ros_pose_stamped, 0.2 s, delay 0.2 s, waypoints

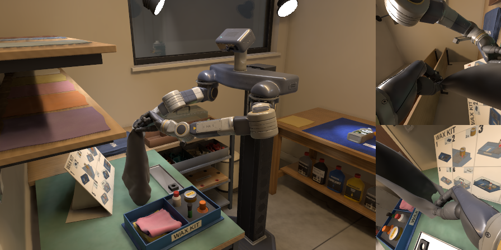R 551 -128 950, -13 86 -48, 99 6 -16, 0, tips 16 39 126, 23 51 126, 9 52 128, -10 43 56, -22 41 51. L 580 -38 1166, 79 -53 -30, 36 80 -47, 0, tips 16 -40 126, 24 -52 126, 7 -48 126, -10 -43 56, -22 -41 51. Base. Camera 955 988 1576, -49 -80 -35, -85 53 -3
right_pose: {position: {x: 0.5506, y: -0.1281, z: 0.9503}, orientation: {x: -0.619, y: -0.599, z: -0.294, w: 0.414}}
right_gripper: {position: 0.0000}
right_thumb: {thumb_x: 0.0160, thumb_y: 0.0389, thumb_z: 0.1262}
right_index: {index_x: 0.0235, index_y: 0.0513, index_z: 0.1258}
right_middle: {middle_x: 0.0086, middle_y: 0.0523, middle_z: 0.1280}
right_ring: {ring_x: -0.0101, ring_y: 0.0428, ring_z: 0.0556}
right_little: {little_x: -0.0217, little_y: 0.0414, little_z: 0.0507}
left_pose: {position: {x: 0.5796, y: -0.0384, z: 1.1660}, orientation: {x: 0.029, y: 0.805, z: -0.311, w: 0.504}}
left_gripper: {position: 0.0000}
left_thumb: {thumb_x: 0.0160, thumb_y: -0.0398, thumb_z: 0.1256}
left_index: {index_x: 0.0235, index_y: -0.0518, index_z: 0.1261}
left_middle: {middle_x: 0.0067, middle_y: -0.0484, middle_z: 0.1264}
left_ring: {ring_x: -0.0096, ring_y: -0.0427, ring_z: 0.0559}
left_little: {little_x: -0.0218, little_y: -0.0415, little_z: 0.0507}
base: {forward: 0.0000, left: 0.0000, turn_left: 0.000}

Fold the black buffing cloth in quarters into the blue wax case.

right_pose: {position: {x: 0.5431, y: -0.1469, z: 0.9668}, orientation: {x: -0.629, y: -0.607, z: -0.281, w: 0.396}}
right_thumb: {thumb_x: 0.0165, thumb_y: 0.0594, thumb_z: 0.1192}
right_index: {index_x: 0.0220, index_y: 0.0427, index_z: 0.1221}
right_middle: {middle_x: 0.0054, middle_y: 0.0393, middle_z: 0.1210}
right_ring: {ring_x: -0.0103, ring_y: 0.0431, ring_z: 0.0553}
right_little: {little_x: -0.0210, little_y: 0.0405, little_z: 0.0515}
left_pose: {position: {x: 0.5710, y: -0.0325, z: 1.1673}, orientation: {x: -0.055, y: 0.834, z: -0.294, w: 0.463}}
left_thumb: {thumb_x: 0.0165, thumb_y: -0.0588, thumb_z: 0.1188}
left_index: {index_x: 0.0213, index_y: -0.0430, index_z: 0.1227}
left_middle: {middle_x: 0.0052, middle_y: -0.0390, middle_z: 0.1212}
left_ring: {ring_x: -0.0097, ring_y: -0.0429, ring_z: 0.0559}
left_little: {little_x: -0.0215, little_y: -0.0415, little_z: 0.0506}
base: {forward: 0.0003, left: -0.0001, turn_left: 0.001}
